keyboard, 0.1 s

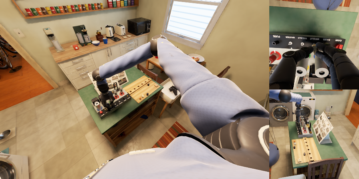R -234 756 464, 0 100 1, -76 0 -65, 5, tips 0 -13 176, 15 15 178, -15 14 178. Base. Head -17 49. Camera 1718, 1 76 65, 100 -1 0

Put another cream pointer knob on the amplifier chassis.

> f2 e1 x5
